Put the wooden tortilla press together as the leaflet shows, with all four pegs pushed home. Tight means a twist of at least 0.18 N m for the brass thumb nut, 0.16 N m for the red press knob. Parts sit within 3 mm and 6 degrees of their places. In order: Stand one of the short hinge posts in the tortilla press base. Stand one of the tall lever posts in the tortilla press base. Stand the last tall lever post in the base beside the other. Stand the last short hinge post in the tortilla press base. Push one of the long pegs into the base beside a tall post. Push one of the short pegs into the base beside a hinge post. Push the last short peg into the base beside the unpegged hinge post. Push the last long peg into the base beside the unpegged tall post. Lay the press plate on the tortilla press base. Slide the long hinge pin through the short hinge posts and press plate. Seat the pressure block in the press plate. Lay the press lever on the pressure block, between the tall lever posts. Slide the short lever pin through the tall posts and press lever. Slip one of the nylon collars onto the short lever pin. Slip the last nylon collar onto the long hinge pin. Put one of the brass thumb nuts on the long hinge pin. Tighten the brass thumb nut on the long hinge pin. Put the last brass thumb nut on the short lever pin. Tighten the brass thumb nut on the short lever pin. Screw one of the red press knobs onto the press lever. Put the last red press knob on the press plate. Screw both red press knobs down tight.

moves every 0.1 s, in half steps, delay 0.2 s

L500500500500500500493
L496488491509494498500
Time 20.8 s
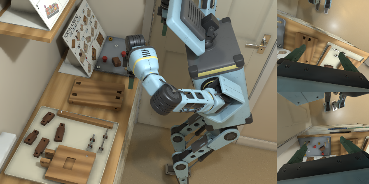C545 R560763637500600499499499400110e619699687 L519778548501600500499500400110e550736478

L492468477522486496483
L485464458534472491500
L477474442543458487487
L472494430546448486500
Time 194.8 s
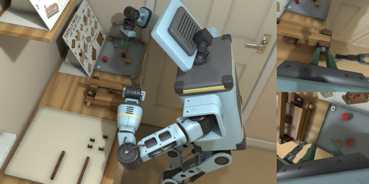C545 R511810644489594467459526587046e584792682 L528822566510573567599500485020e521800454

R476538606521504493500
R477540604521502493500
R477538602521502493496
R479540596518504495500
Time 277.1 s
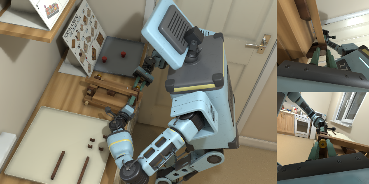C545 R530821577467501406412464530025e608817678 L525822560532500595550415483021e526804435

R500500500464502398500 L500502500536500602500e520530502
R500500500465500396500 L500502500535500604500
R500500500465500396500 L500502500535500604500
R500500500465500396500 L500502500535500604500
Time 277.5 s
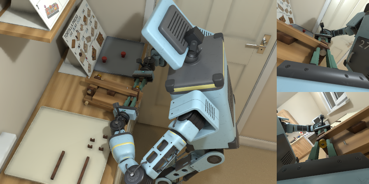C545 R531821577467501406416545530025e603810682 L525822559532499595593482468021e531811435

R500500500465500396500 L499502502535500604500
R498500499465502396500e481474509 L499502502535500604500e522530510
R498500499464502398500 L500502500536500602500
R500500500465500403500 L500502500534500599500
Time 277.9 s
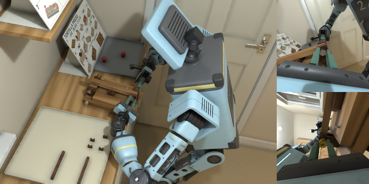C545 R531821577467501406476597509025e599805685 L525822559532499595575562475021e537819436

R500500500473500420500 L499502502527500580500
R500500500481500443500 L499502502519500557500e509514507
R500500500490500470500 L499502502510500530500
hold
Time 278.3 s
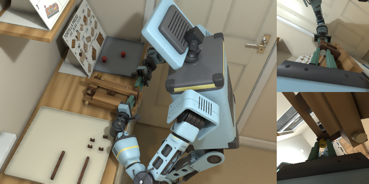C545 R530821577467501406541590486025e596801686 L525822559532499595519598494021e542826439

L500500500499500502500
R500500500500498500500
hold
R500500500500500500500
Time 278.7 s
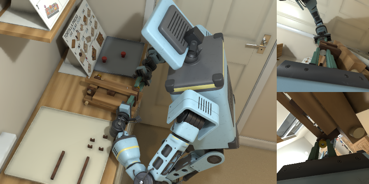C545 R530821577467501406548586484025e595800687 L525822559532499595510599497021e543826439

hold
R500498500501500504508 L499502502499500496510
R500498500508500523500 L498502501492500477507
R500500500517500544500 L500500500484500454500
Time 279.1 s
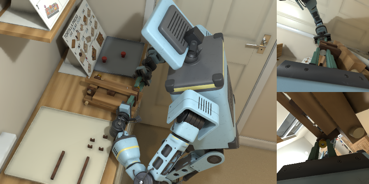C545 R530821577467501406548586484025e595800687 L525822559532499595510599497022e543826439

R500502500525500572500 L501498498475500428500
R500500500532498594500 L500498500468500408500e477468487
R500500500534498601500 L500500500464500398500
R500502500534500601500 L498502499465500396500
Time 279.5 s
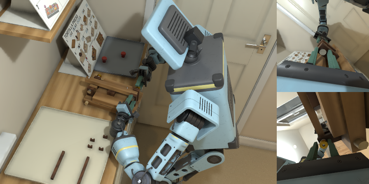C545 R530821577467501406507600499033e597802686 L525822559532500595551585483031e541824438

R500502500535500604500e515520492 L498500499465500396500e476468491
R500500500535500604500 L500498500465500396500
R498498499533498603500 L500500500465500396500
R500500500536498602500 L500500500465500396500
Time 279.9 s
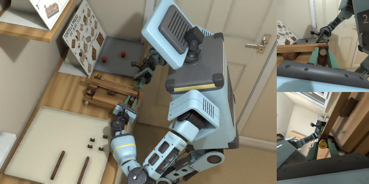C545 R530821577467501406435572523033e600806684 L525822560532499595593517468028e535816436

R500500500536500602500 L500500500464500398500e474462495
R501500498533500603500 L500500500464500398500
R500502500533500603500 L500500500465500396500
R500502500536498602500e518526482 L500500500465500396500
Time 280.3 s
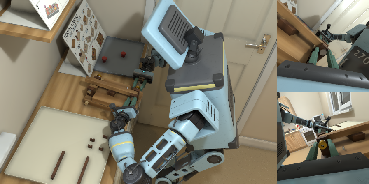C545 R530821577467501406406498533033e604812681 L525822560532499595574438474028e530809435

R500500500536498602500 L498500499464500398500
R498498501534500599500 L498500499466502401500
R500500500527500580500 L501500498473500420500
R500500500518498555490 L500500500482500447490e487480502
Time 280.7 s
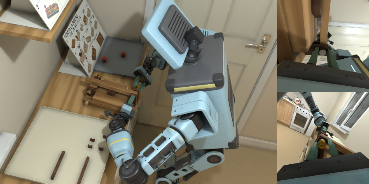C545 R530821577467501406438425521033e609819676 L525822560532500595506400498028e525802435

R500500500504500509500 L500500500498500493500
R500500500488500463500 L500500500512500537500
R501500498475500428500e481472524 L502500501523500571500
R501500498468502406500 L502500501532500592500
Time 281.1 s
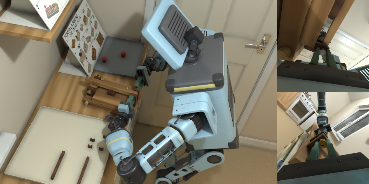C545 R530821577467501406459410514025e612823673 L525822559532499595482402505021e523799435

R500498500466502399500 L502500501536500602500
R500498500465500396500 L502500501535500604500e519530499
R500498500465500396500 L500502500535500604500
R498500499465502396500 L499502502535500604500
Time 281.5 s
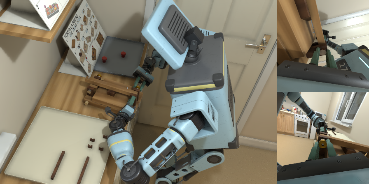C545 R531821577467501406412463530025e608816678 L525822559532499595550415483021e527805434

R500500500465502396500 L499502502535500604500
R500500500464502398500 L499502502535500604500e522530504
R500500500464500398500 L499502502536500602500
R500500500465500396500 L499504502536500602500
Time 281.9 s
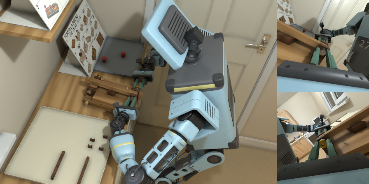C545 R531821577467501406416545530025e603810682 L525822559532499595593483468021e532812435

R500500500465500396500 L500502500535500604500e523532508
R500500500464500398500 L500504500535500604500
R498500499464500398500e478474510 L499502502535500604500
R498498499468500401500 L499502502534500599500
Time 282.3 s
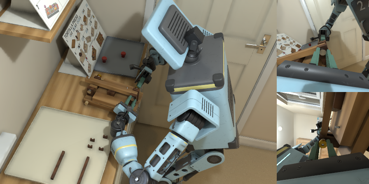C545 R531821577467501406475597509025e599805685 L525822559532499595575561475021e537819436

R500498500473500418500 L499502502527500580500e516522511
R500500500482500445508 L499502502518500553510
R500500500496500493500 L499502502502500509507
R500500500512500537500 L499500502487500465500
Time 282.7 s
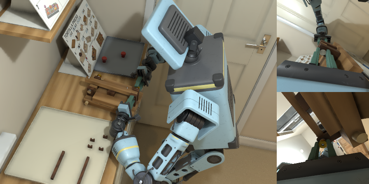C545 R530821577467501406541590487025e595800687 L525822559533499595519598494021e542825439

R500500500525500572500 L500498500477500429500
R500500500532498594500 L501500498468500406500e477468485
R500502500534498601500 L501500498464500398500
R500500500535500604500 L498500499464500398500
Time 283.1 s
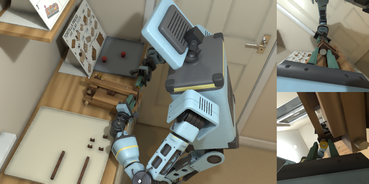C545 R530821577467501406508600498033e596801686 L525822560532499595551585483028e541824438

R500500500535500604500 L500500500465500396500
R500500500535500604500 L500500500465500396500e473466492
R500500500534500601500 L500500500465500396500
R501500498534498601500 L500500500465500396500
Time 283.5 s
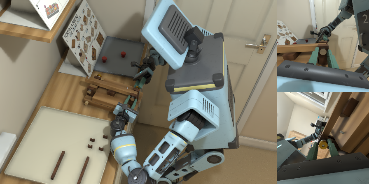C545 R530821577467501406435572523033e600807684 L525822560532499595593517468028e536817436

R500500500535498604500e516524486 L500500500464500398500
R500502500535500604500 L498500499464500398500
R498500499536500602500 L500500500465500396500
R500500500536498602500 L500500500465500396500e475464501
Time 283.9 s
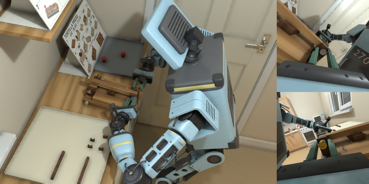C545 R530821577467501405405497533033e604812681 L525822560532499595574438474028e530810435

R500500500535498604500 L500498500464502398500
R500502500532500599500 L500500500466502401500
R500500500527500580500e514524479 L500500500473500420500
R500500500518500553489 L500500500482500447482
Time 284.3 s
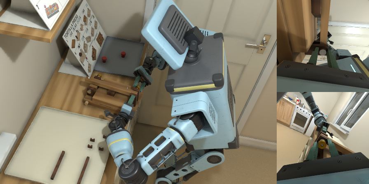C545 R530821577467501406438424521033e609820676 L525822560533500595506400497028e525802435

R500500500504500509500 L498500499496500491500
R500500500487500465500 L500500500513500535500
R500498500475500428500 L500500500525500572500
R500498500468500406500 L500500500532500594500
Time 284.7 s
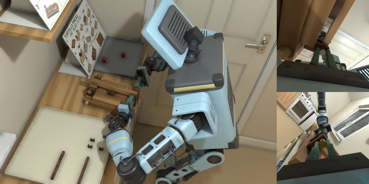C545 R530821577467501406459410514025e611823673 L525822560532499595481402506021e523799435

R500498500464500398496e476464526 L500500500535500604500e519526497
R500498500465502396500 L500500500535500604500
R500500500465502396500 L500502500536498602500
R500500500464500398500 L502502501536500602500
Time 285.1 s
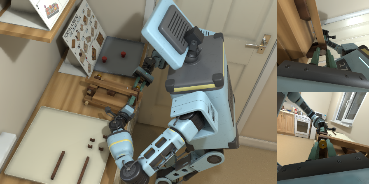C545 R530821577467501406412464530025e607817678 L525822560533499595550415482020e527805435

R500500500464500398500 L502502501535500604500e520530502
R498500499465500396500 L500502500535500604500
R500500500465500396500 L500502500535500604500
R500500500465500396500 L500502500535500604500
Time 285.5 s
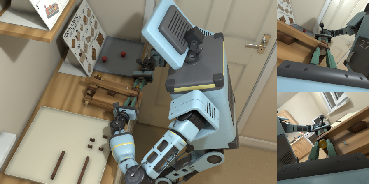C545 R530821577467501406416545530025e603811682 L525822559532499595593483468020e532812435

R500500500464500398500 L499502502536502602500e520530510
R500500500464500398500 L499502502535502604500
R500498500465500396500 L500502500535500604500
R500498500468500401500 L502502501534500599500
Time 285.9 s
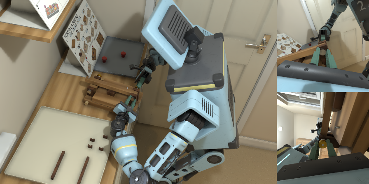C545 R530821577467500406475597509025e599806685 L525822559532499595575561475020e537819436

R500500500473500420500e481476507 L502502501527500580500
R500500500479498442500 L500502500519500557500
R500500500490498470500 L499502502510500530500
hold
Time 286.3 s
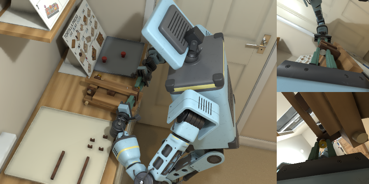C545 R530821577467501406536592488025e596801686 L525822559532499595524597493020e543826439

hold
R500500500508500523510 L499502502491500479510e485488494
R500500500515500548509 L499502502482502453508
R500500500525500574500 L500500500473502426500
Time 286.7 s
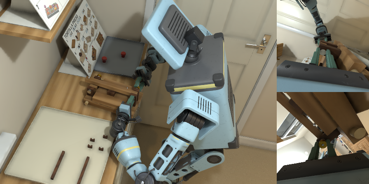C545 R530821577467501406546587485025e595800686 L525822559532499595512599497020e544827440

R500500500532498592500 L500498500467500405500
R500500500536498602500 L500498500465500396500e475466487
R500500500535500604500 L500498500465500396500
R500500500534500601500 L498500499464500398500
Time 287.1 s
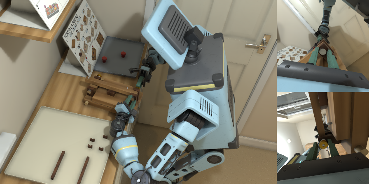C545 R530821577467501405498600502034e597803686 L525822560533500595558579480028e539822437

R500500500534500601500 L500500500465500396500
R498500499535498604500 L499500498465500396500e475464493
R500502500535498604500 L501500498464500398500
R500502500534500601500e518524487 L500500500464500398500
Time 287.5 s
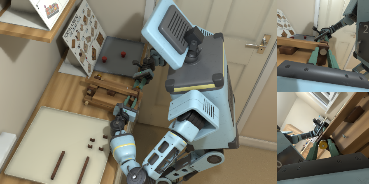C545 R530821577467501406429565526034e601808683 L525822560532499595594507468028e534816436

R500500500534500601500 L500500500465500396500
R500498500535498604500 L500500500465500396500
R500500500535498604500 L500500500464500398500
R498500499535500604500 L500500500465500396500e474464503
